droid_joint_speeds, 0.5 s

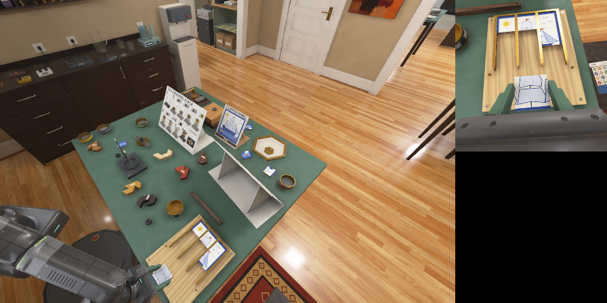R joints 13 58 66 47 47 87, 709 -71 917, 40 46 -79, 76 -65 0, 57. Torso joints 530. Base. Camera 969 -182 1728, -8 67 -73, 99 10 -1

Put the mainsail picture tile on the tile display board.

[-0.09, 0.24, -0.13, 0.10, -0.13, -0.06, 0.56, 0.000, 0.000, 0.000, 0.000]
